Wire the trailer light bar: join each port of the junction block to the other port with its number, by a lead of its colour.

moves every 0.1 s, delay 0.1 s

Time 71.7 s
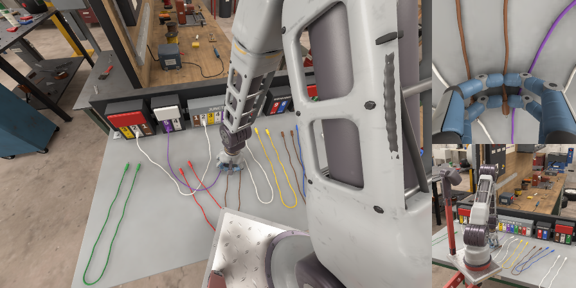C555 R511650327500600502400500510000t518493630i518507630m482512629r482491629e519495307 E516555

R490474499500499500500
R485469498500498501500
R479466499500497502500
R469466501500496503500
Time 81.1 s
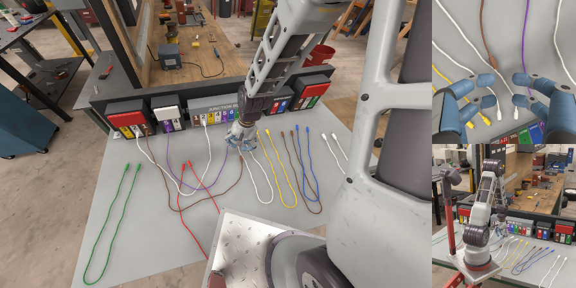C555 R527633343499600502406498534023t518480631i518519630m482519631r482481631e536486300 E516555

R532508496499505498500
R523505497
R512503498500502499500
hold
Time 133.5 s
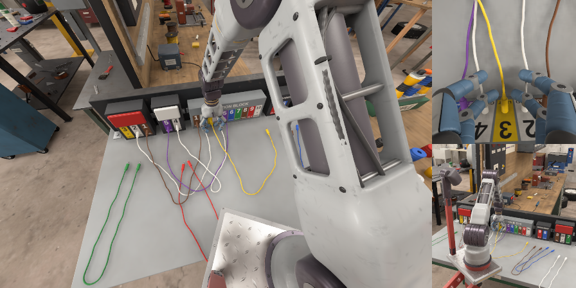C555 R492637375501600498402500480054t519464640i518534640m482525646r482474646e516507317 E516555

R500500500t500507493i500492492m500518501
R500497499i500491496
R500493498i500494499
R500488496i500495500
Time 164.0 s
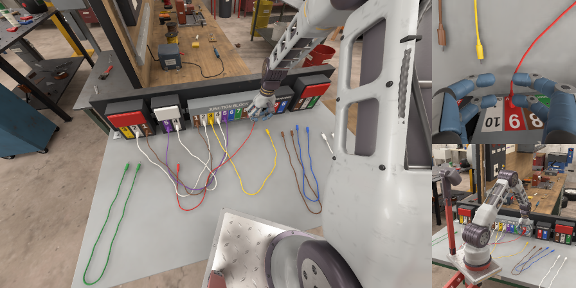C555 R551633386500600500402500482023t518481631i518520630m482519630r482481631e549504321 E516555

R528503486501499501500
R526505489
R520505491501500500500
R511503495
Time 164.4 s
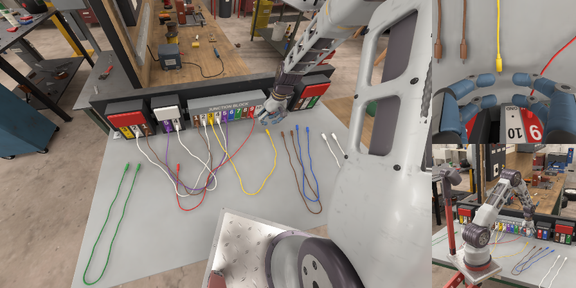C555 R563635381499600502402500481023t518481631i518520630m482519630r482481631e557501319 E516555

hold
hold
hold
R501506493
R502511485
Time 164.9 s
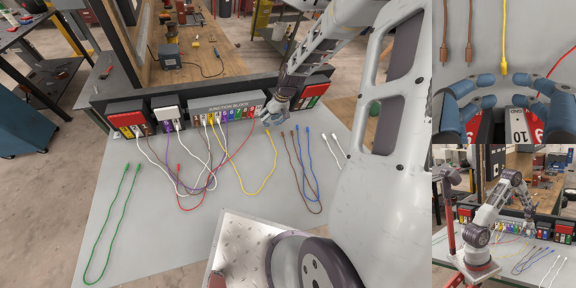C555 R564635381500600502402500481023t518481631i518520630m482519630r482481631e557501318 E516555

R503515480
R503515481
R503517484
R502517488
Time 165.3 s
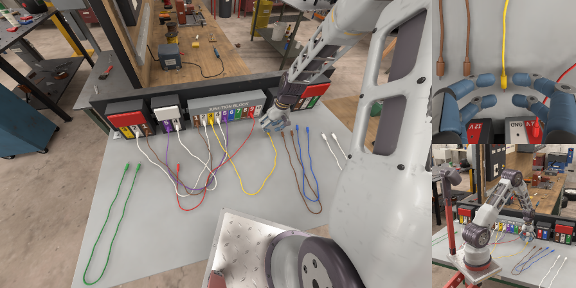C555 R565641373500600502402500481023t518481631i518520630m482519630r482481631e559502319 E516555

R501517493
R500516496
R500514499
R500511500
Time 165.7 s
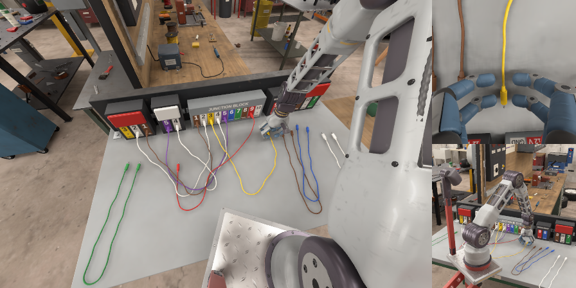C555 R565648370500600502402500481023t518481631i518520630m482519630r482481631e559505321 E516555

R500508500
R500506500
R500504500
hold
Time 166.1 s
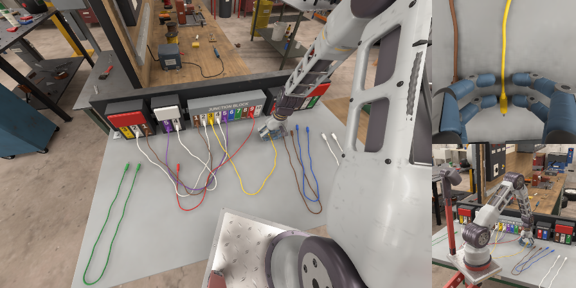C555 R565651370500600502402500481023t518481631i518520630m482519630r482481631e559507323 E516555

hold
Rt500503500i500497500m500497500r500504500
Rt500504500i500496500m500495500r500505500
Ri500496500r500505500
R500501500t500503500i500496500m500495500r500505500
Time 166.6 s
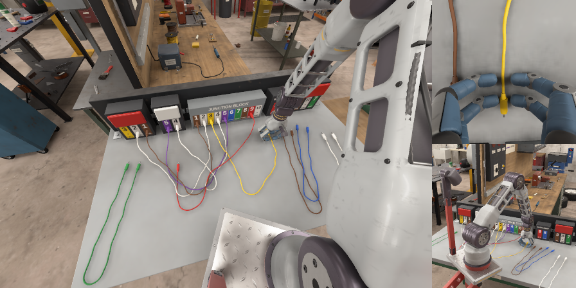C555 R565651371500600502402500481016t518484630i518516630m482516630r482485631e559507323 E516555

Rt500503500i500496500m500495500r500505500
Ri500496501m500495500r500505500
Rt500503501i500496501m500501500r500500499
Rt500503501i500495501m500501500
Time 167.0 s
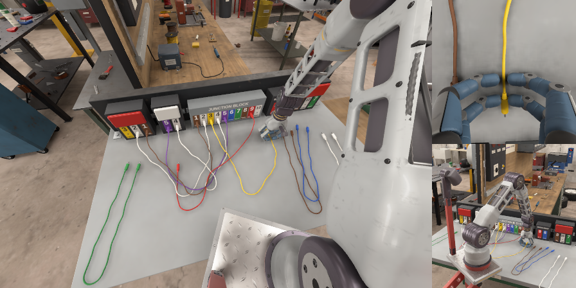C555 R565651371500600502402500481008t518487630i518512631m482513631r482488631e560507323 E516555

Rt500504500i500495500r500500499
Rt500504500i500495500
Rt500504500i500495500
Rt500504500i500495500
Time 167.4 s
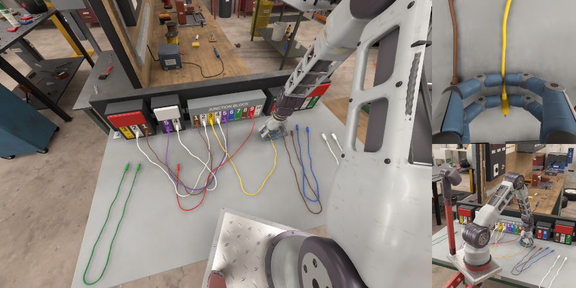C555 R565651371500600502402500481000t518491631i518508631m482514631r482487630e560507323 E516555

Rt500504500i500495500
Rt500503498i500494497m500494497r500505498
Rt500510492i500483488m500483490r500516491
Rt500517486i500474478m500474481r500525482
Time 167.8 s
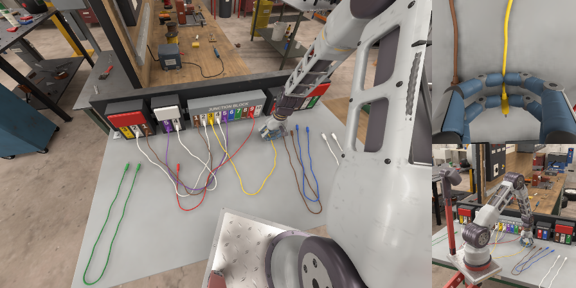C555 R565651371500600502402500481000t518492631i518507631m482513630r482488630e559507323 E516555

R499498500t500518485i500472476m500473479r500526480
R498492500i500473477m500474480
R496483501i500474478m500474481
R494477501t500517487i500475479r500526481
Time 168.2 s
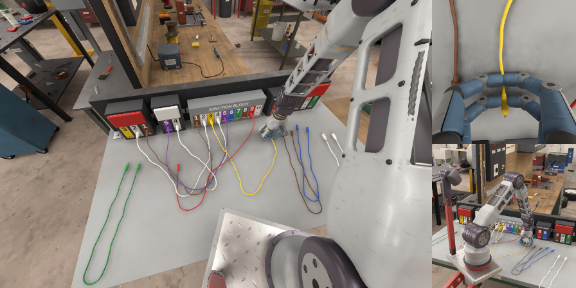C555 R565648370500600502402500481000t518495629i518503629m482511629r482490629e559505321 E516555

R492470501t500516488
R491465501
R489459502500500499500
R488453502
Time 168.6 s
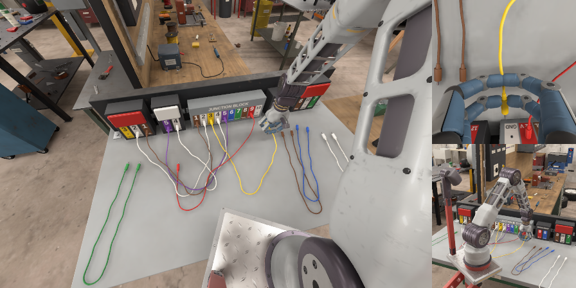C555 R561634371500600503402501481000t518494629i518504629m482511629r482490629e555496314 E516555

R486449502500500499500
R484446502500500499500
R478448501500500499500
R470452499500500499500
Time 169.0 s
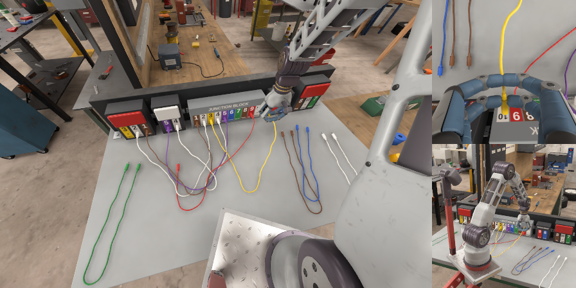C555 R554613371502600503402502481000t518494629i518504629m482511629r482490629e550486301 E516555

R460462496500500498500
R452473493
R447484491500500499500
R444493490500500499500
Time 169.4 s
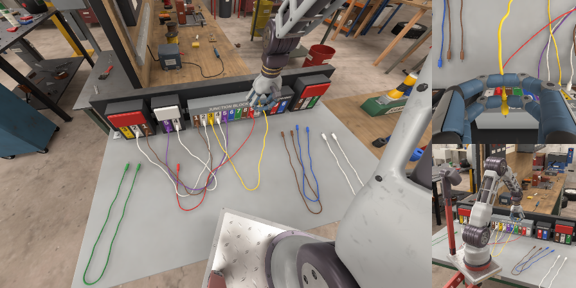C555 R539601369504600503402505481000t518494629i518504629m482511629r482490629e544481294 E516555

R443499489
R443502488500500499500
R443502488
R443501488500499499500
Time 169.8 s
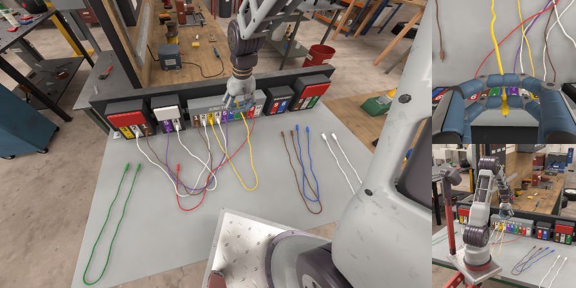C555 R513601364506600504402507481000t518494629i518504629m482511629r482490629e532481291 E516555

R443501489
R443501489500500499500
R443501489500500499500
R443501488501500499500
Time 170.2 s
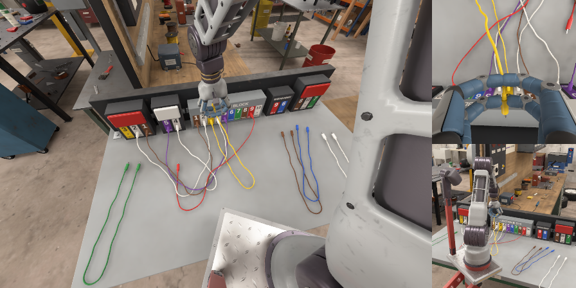C555 R490601359508600504402509481000t518494629i518504629m482511629r482490629e521483290 E516555

R443501488
R443501489500500499500
R443502489
R443502489500500499500
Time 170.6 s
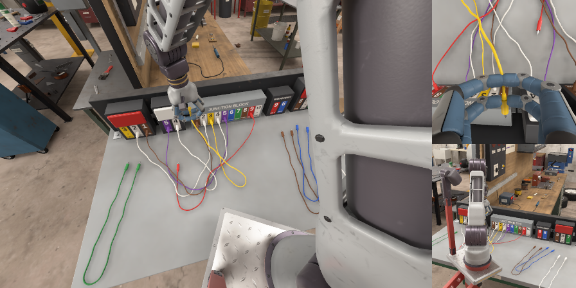C555 R466601354510599504402511481000t518494629i518504629m482511629r482490629e509487290 E516555

R443501488
R442502489500500499500
R443501488500499499500
R443502489501499499500
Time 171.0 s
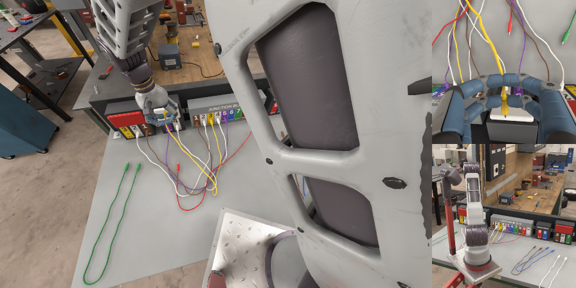C555 R443602349512599505403512481000t518494629i518504629m482511629r482490629e496495290 E516555

R444504489
R444509489500500499500
R446515488500500499500
R449523488500500499500
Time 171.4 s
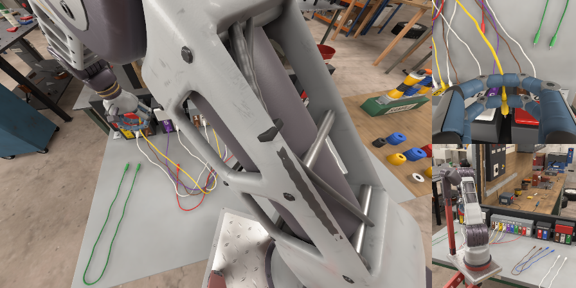C555 R420605344514599505403514480000t518494629i518504629m482511629r482490629e481506290 E516555

R455532489
R461541490500500499500
R467545491501500499500
R471548492
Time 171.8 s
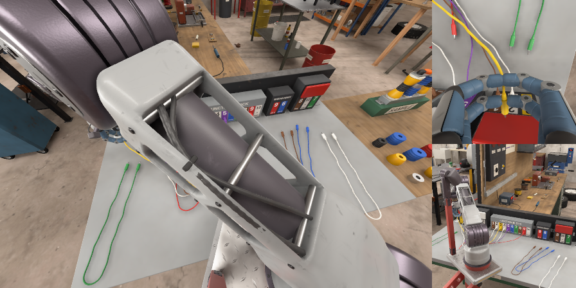C555 R404620340516599505403516481000t518494629i518504629m482511629r482490629e468523291 E516555

R477545493501500500500
R483541494
R488532495500500500500
R492525496
